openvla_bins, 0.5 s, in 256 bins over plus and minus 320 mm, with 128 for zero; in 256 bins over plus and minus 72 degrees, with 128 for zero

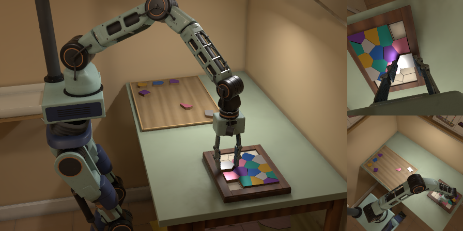R 187 159 1501, 3 89 46, -98 11 -16, 53. Base. Camera 907, -3 -88 -47

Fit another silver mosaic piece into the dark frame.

130 129 128 128 128 128 89 128 128 128
